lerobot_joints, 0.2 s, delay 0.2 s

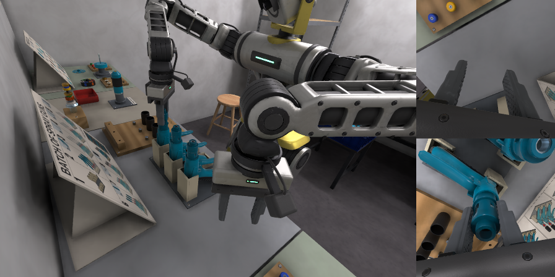R joints 118 31 -120 108 -71 69 113, 413 -114 169, 1 1 -100, 71 70 1, 29. L joints 110 54 -112 95 -78 84 -92, 468 290 184, 0 0 -100, 76 -65 0, 48. Torso joints 418. Base. Camera 672 426 497, -54 -63 -56, -80 60 8
{"right_j1.pos": 117.6, "right_j2.pos": 30.9, "right_j3.pos": -119.9, "right_j4.pos": 107.9, "right_j5.pos": -71.3, "right_j6.pos": 69.1, "right_j7.pos": 113.1, "right_grip.pos": 27, "left_j1.pos": 110.4, "left_j2.pos": 53.9, "left_j3.pos": -111.5, "left_j4.pos": 94.8, "left_j5.pos": -78.4, "left_j6.pos": 84.4, "left_j7.pos": -92.3, "left_grip.pos": 43, "t1.pos": 417.6, "forward.pos": 0.0, "left.pos": 0.0, "turn_left.pos": 0.0}

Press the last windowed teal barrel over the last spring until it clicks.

{"right_j1.pos": 115.0, "right_j2.pos": 30.4, "right_j3.pos": -121.4, "right_j4.pos": 107.9, "right_j5.pos": -73.9, "right_j6.pos": 66.5, "right_j7.pos": 114.0, "right_grip.pos": 17, "left_j1.pos": 110.4, "left_j2.pos": 53.7, "left_j3.pos": -111.5, "left_j4.pos": 94.5, "left_j5.pos": -78.3, "left_j6.pos": 84.5, "left_j7.pos": -92.4, "left_grip.pos": 43, "t1.pos": 416.7, "forward.pos": -0.2, "left.pos": 0.0, "turn_left.pos": 0.0}
